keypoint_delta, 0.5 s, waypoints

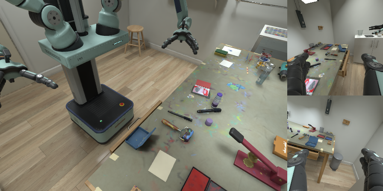R -408 379 409, 75 24 -62, -57 -25 -78, 152, tips 0 -92 177, 15 90 178, -15 90 178. L 224 381 826, -25 19 -95, -97 3 26, 152, tips 0 92 177, 15 -91 178, -15 -91 178. Camera 1371, 3 68 73, 100 -4 0

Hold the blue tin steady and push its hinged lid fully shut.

R521500488490511497506520510t500511500i500489500m500489500 L492499473508509494511511507
